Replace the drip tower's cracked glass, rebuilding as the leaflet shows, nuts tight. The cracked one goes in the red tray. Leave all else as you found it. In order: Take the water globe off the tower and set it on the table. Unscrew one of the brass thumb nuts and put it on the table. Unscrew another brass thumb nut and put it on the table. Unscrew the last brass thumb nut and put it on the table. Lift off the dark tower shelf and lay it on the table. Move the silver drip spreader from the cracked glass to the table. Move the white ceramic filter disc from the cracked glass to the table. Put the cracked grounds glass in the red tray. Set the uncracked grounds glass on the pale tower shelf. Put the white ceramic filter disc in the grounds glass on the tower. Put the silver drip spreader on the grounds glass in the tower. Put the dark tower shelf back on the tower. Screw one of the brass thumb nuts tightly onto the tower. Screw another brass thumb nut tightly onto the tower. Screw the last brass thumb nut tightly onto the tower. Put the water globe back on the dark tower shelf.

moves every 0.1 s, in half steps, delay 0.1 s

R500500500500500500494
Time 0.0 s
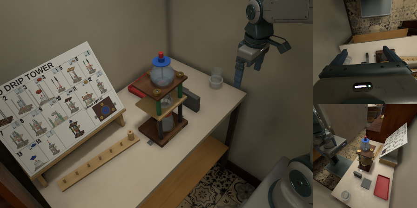C545 R566642413500600500428500430110e588554332

R492496501498506498500
R480490502496518498500
R457478505491536493500
R433464507485558490500
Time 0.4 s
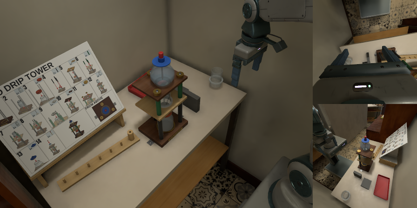C545 R564640413501600499423500437104e588554333

R411456508481574490500
R398450509477582491500
R394448508474584495500
R392448510474586499500
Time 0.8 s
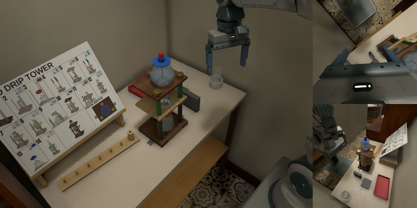C545 R545631415503598483401500483104e582556344

R390448510473586503500
R388446512475586507500
R386448513477586511500
R386446515478588516500
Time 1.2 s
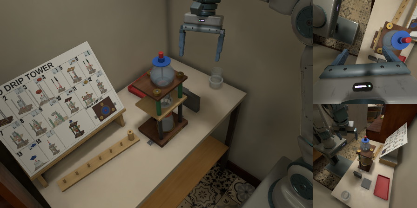C545 R522620417486594469409501542104e574560356

R387446518482586518500
R393450520484580520500
R414458516488566519500
R440470511492546513500
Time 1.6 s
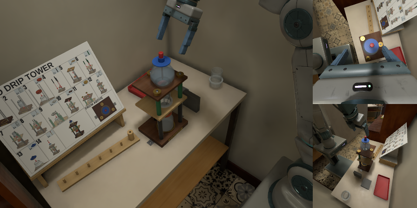C545 R500610420458587473447501585104e570562359

R467482508497526508500
R487494505500512504500
hold
hold
